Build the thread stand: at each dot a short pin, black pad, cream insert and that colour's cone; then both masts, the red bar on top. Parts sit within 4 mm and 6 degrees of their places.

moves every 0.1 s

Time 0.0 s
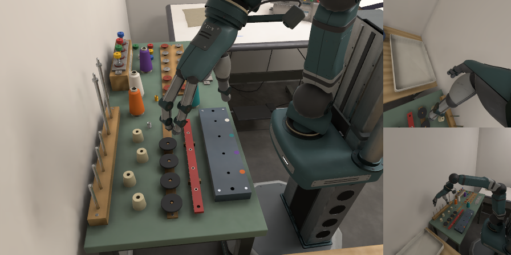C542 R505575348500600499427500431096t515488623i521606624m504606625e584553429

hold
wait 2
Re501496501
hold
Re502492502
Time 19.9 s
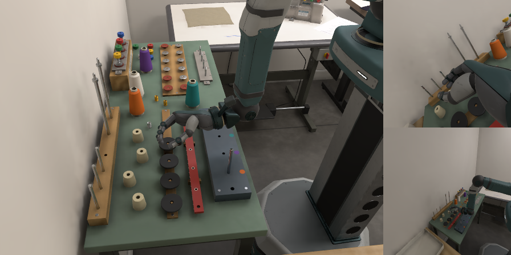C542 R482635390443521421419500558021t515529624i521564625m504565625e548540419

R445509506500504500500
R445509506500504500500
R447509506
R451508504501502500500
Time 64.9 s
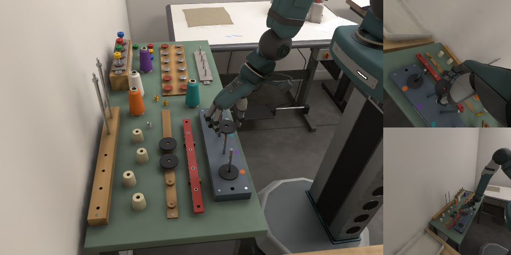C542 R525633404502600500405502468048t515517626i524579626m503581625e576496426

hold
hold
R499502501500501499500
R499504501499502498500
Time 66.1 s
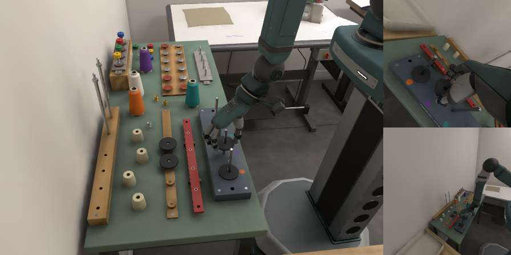C542 R525651404504600500405504470048t515517626i524579626m503581625e563510421

R500523501
R500516501
R500508500
hold
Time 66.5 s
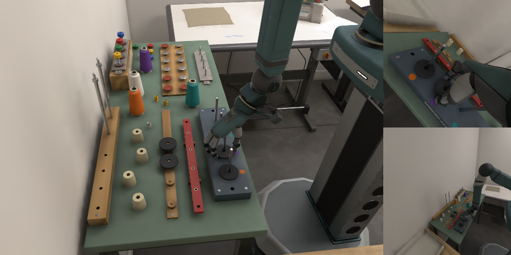C542 R525658404504600500405503470048t515517626i524579626m503581625e559517420

Ri500496500
hold
Rt500509499i500497500m500496499
Rt500503500i500499500m500498500
Rt500499500i500501500m500501500
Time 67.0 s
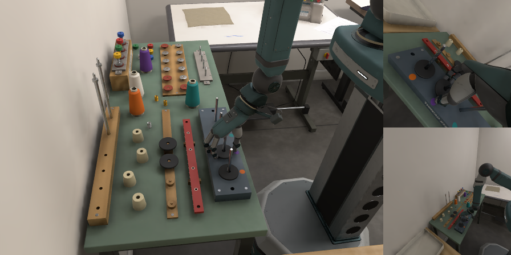C542 R525658404503600499405503470048t515517626i524579626m503581625e559517420

Rt500497500i500503500m500503500
Rt500495499i500506500m500505500
Rt500483497i499516499m500514500
Rt500488498i498518499m501510501
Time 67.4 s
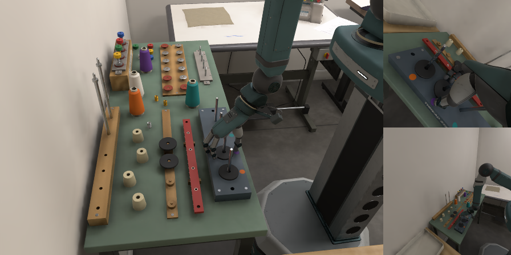C542 R525658404503600499405503470062t515509626i524585626m503587625e559517420

Rt500494499i497515499m501505501
Rt500501500i498500500
Rt500502500i499492500
Rt500502500i500491500m501502500
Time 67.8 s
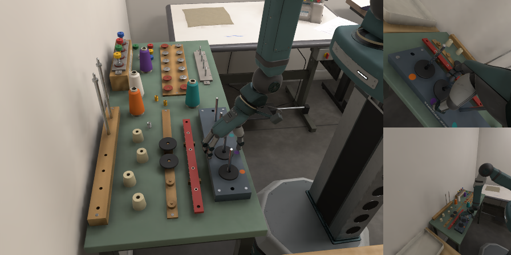C542 R525658404503600499405503470074t515503624i521594625m504591625e559517420

Ri500495500
hold
R500499499m500500501
R500492499m500498501
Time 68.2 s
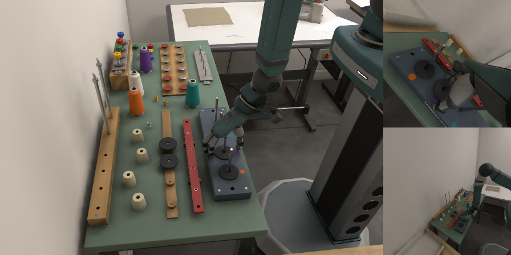C542 R525657404503600500405503470070t515505624i521589625m504592626e559516420

R500482499
R500472500m500498500
R501467500
R500465500
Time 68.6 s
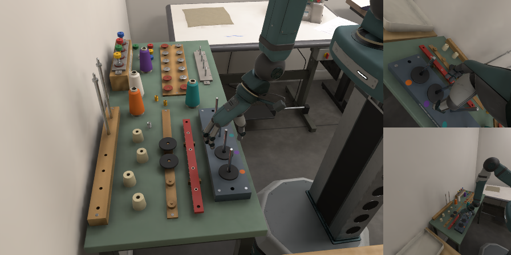C542 R525646404504600500405503470069t515505624i521589625m504589626e565508422

R498465500
R489465498
R478466497500501500500
R462474495
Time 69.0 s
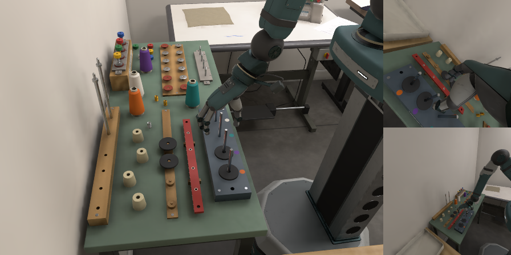C542 R519632403503600500404503471069t515505624i521589625m504589626e575497426

R451484494500502501500
R446499493
R448512494500501502500
R456528495
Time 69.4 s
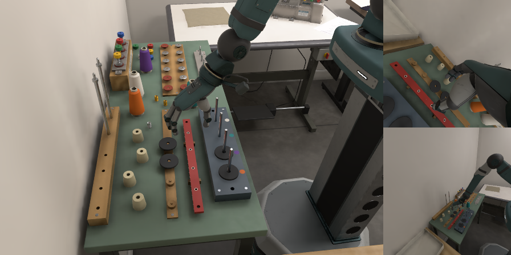C542 R498633401502600500404502472069t515505624i521589625m504589626e569503426

R464541496500501502500
R471547497
R477546498500500502500
R485536499
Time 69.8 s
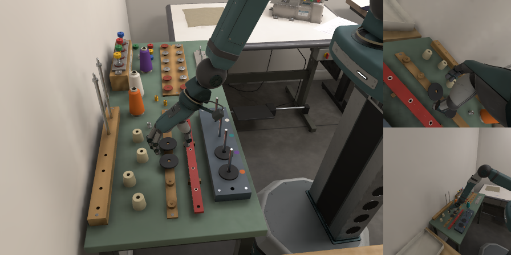C542 R486651399501600500404501473069t515505624i521589625m504589626e556519423

R490525499
R495512500
R499505500
hold
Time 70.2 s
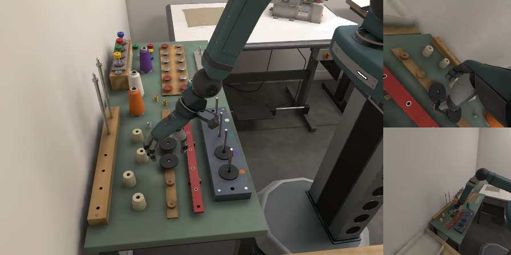C542 R484655399500600500404500473069t515505624i521589625m504589626e553526422

hold
R500507500
R500514499
R500518499
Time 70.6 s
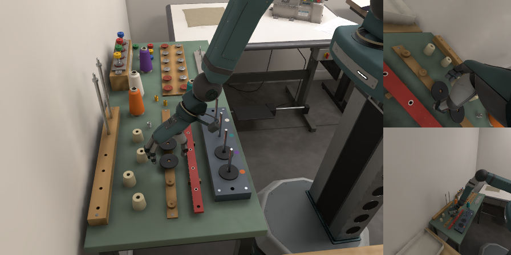C542 R484659399500600500404500473069t515505624i521589625m504589626e552528422

R500516500
R501511501
hold
R500500500
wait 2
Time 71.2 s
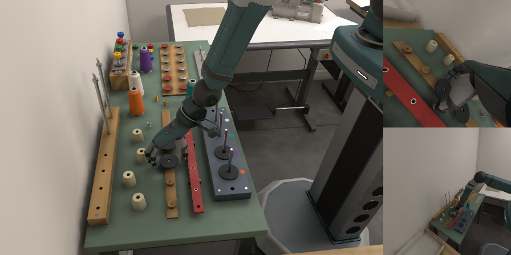C542 R484663399500600500404500473069t515505624i521589625m504589626e550532421

hold
R500499500
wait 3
Rt502512500i500493500m499493499
Rt501511501i502497501m498497501
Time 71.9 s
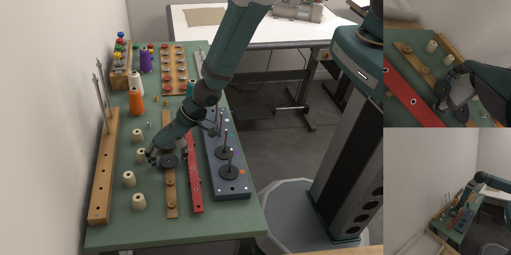C542 R484662399500600500404500473065t515507625i521587625m504587626e550531421

Rt500511500i502492500m499493499
Rt500511500i502492500m500493499
Rt500511500m500493499
Rt499511499i500493499m500493498
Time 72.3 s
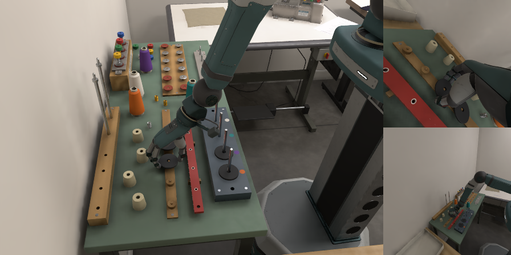C542 R484662399500600500404500473050t516516625i524580626m503581625e550531421

Rt498512499i500493499m500493498
hold
Rm501494499
Rt500512499
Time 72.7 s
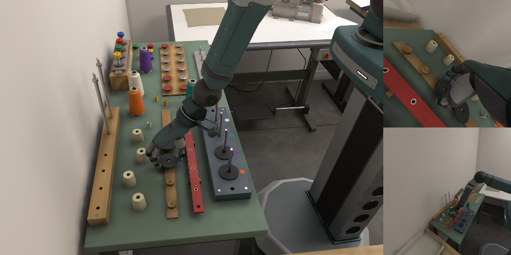C542 R484662399500600500404500473049t514516626i524579625m503580624e550531421

hold
hold
R501491500
R503482502
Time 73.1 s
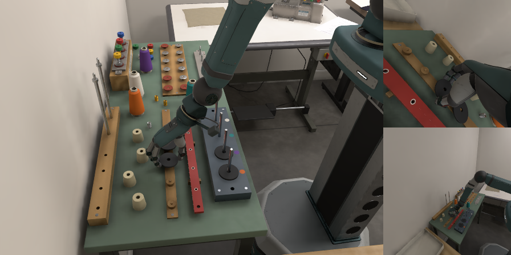C542 R484660399500600500404500473049t514516626i525579625m503580624e551530421

R510474506500501500500
R519471512
R529469518500502499500
R536468522500503499500
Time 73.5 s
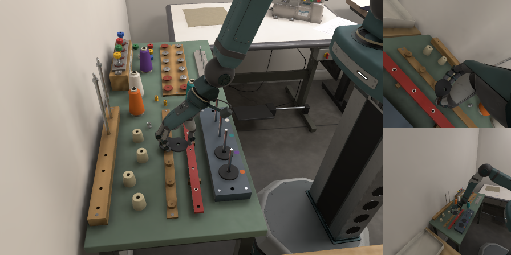C542 R493648404500600500403500475049t514516626i525579625m503580624e556518424

R539469524500504499500
R540469525500504499500
R541470526500504498500
R541471526500504498500
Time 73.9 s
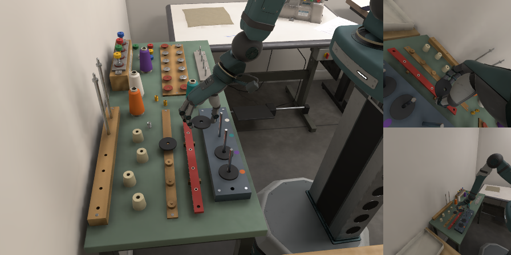C542 R510635414501600499402501480049t514516626i525579625m503580624e568503430

R540476525500504498500
R536483523500504498500
R524498516500503499500
R511510508500502499500
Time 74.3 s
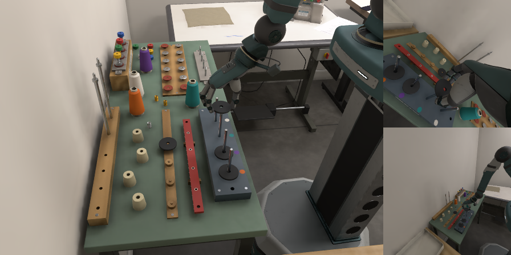C542 R523631422502600499401502485049t514516626i525579625m503580624e577494435

R503511503
hold
hold
hold
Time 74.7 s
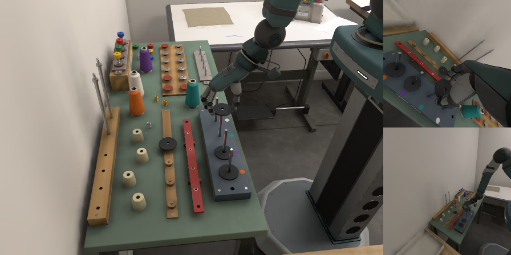C542 R523633422503600499401503486049t514516626i525579625m503580624e575495435

R499503500
R499506500
R499509500
R500511500
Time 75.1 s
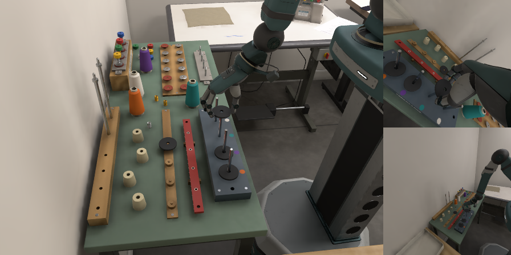C542 R523635422503600499401503486049t514516626i525579625m503580624e573497434

R500518500
R500525500
R500529500
R500531500
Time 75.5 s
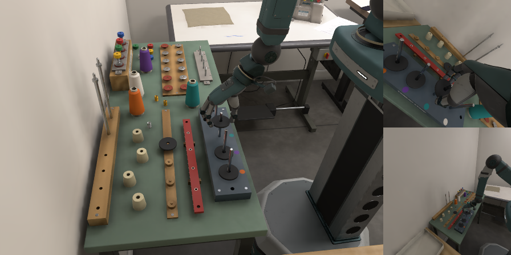C542 R523646422503600499401503486049t514516626i525579625m503580624e565504433

R500531501
R500530501
R500523500
R500516500
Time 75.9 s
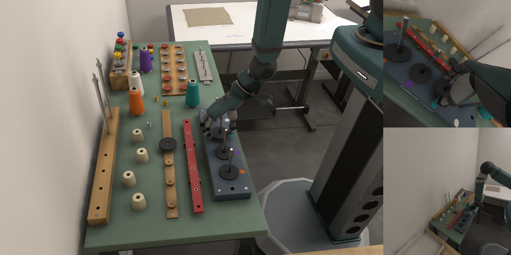C542 R523657422503600499401503486049t514516626i525579625m503580624e557515432

R500508500
hold
Ri499496500
hold
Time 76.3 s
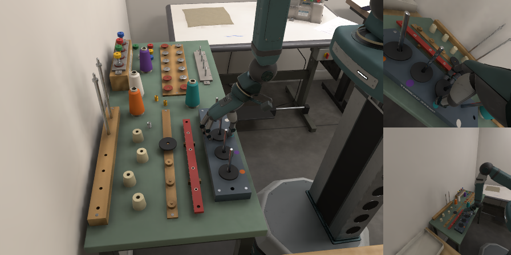C542 R523658422503600499401502486049t514515626i524579625m503580624e556517432

Rt500509499i500497500m500496499
Rt500503500i500499500m500498500
Rt500499500i500501500m500501500
Rt500497500i500503500m500503500
Rt500496500i501506500m500506500
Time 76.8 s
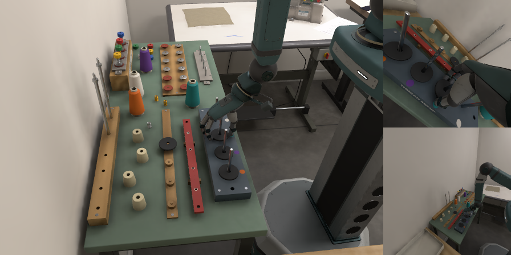C542 R523658422503600499401502486052t514513626i524579625m503581624e556517432

Rt501487498i499514500m501513500
Rt501491499i498515500m501514501
Rt501495499i497513500m501513501
Ri497504500
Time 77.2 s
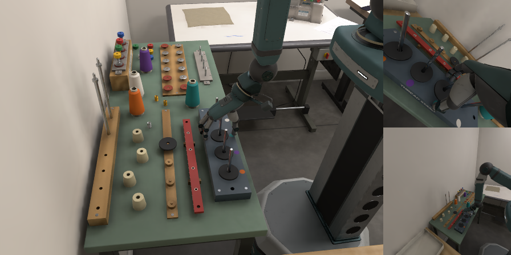C542 R523658422502600499401502486075t515503625i523595625m504593625e556517432

Rt500501500i498495500m501507500
Rt500501500i499493500
hold
Ri500497500m499493500
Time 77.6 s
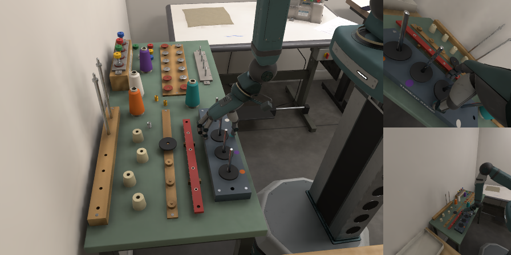C542 R522658422502600499401502486076t515504625i521591625m505599625e556517432

R501500500i501496501m499490501
hold
R501499500i500498500m500499500
R502492500t500505500i500496500m500498500
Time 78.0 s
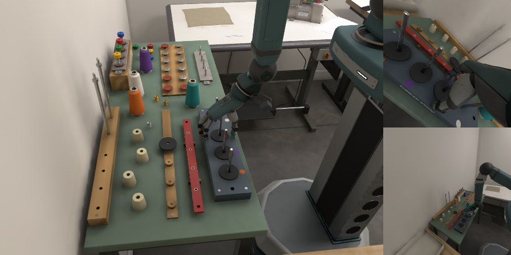C542 R522658422502600499401502486072t515504625i521588626m504595626e556517432

R501482500t501510500i500494500m500496500
R500472500t501513500i500493500m500495500
R500467501t500496500i500504500
R500465500
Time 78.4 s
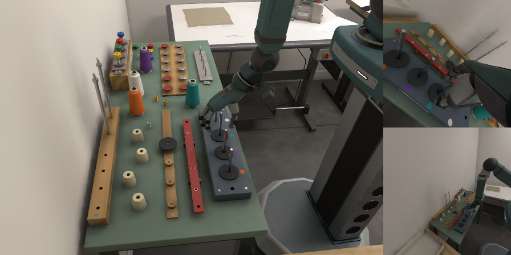C542 R523648422503600499401503486058t516514625i521583626m504590625e562507433

R499465500
R490464498
R478466497
R462474495t500499500
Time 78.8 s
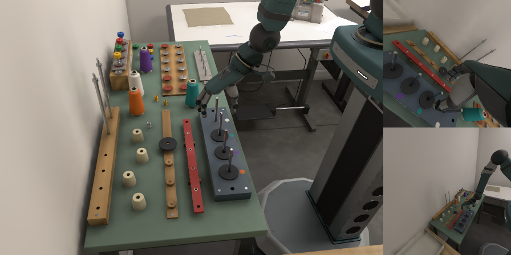C542 R519633422503600499401503486069t515505625i521589626m504590625e573497435

R451484493500500501500
R446499493
R448512493500499501500
R455528494
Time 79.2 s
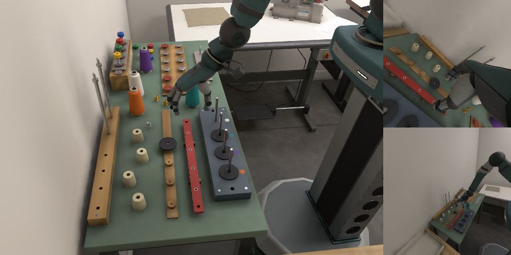C542 R498632419502600500401502485069t515505625i521589626m504590625e568502434

R464540495500499502500
R472547497
R478546497500500502500
R484536498
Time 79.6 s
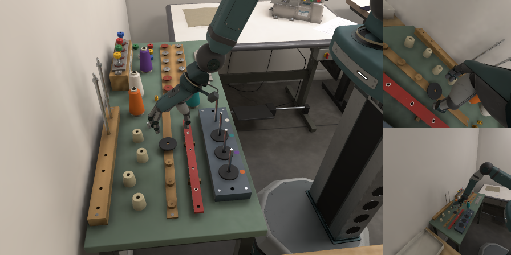C542 R485649417501600500401501485069t515505625i521589626m504590625e555518432

R490525499
R495512500
R499504500
hold
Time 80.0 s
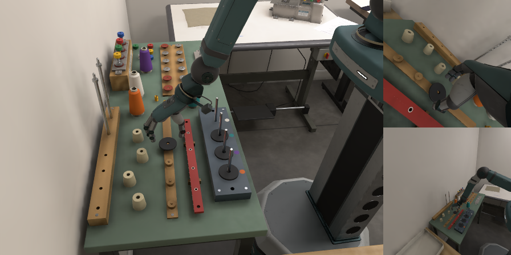C542 R482655417500600500401500485070t515505625i521589626m504590625e551525431

hold
R501508500
R501515500
R501518500
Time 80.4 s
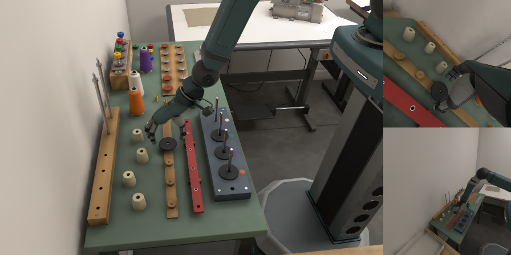C542 R483658417500600500401500485070t515505625i521589626m504590625e550527431

R500516500
R500509500
hold
R500500500
hold
